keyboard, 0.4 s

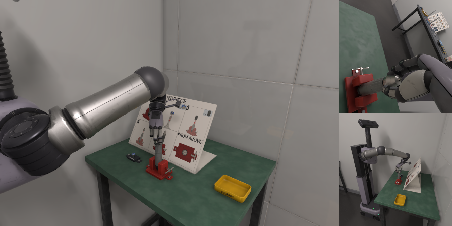R -39 361 721, 0 100 0, -8 0 -100, 18, tips 13 24 104, 21 53 105, 5 55 105, -9 36 47. Camera 509, 0 32 95, 100 -1 0

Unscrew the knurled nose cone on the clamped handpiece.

> f1 q48 x15
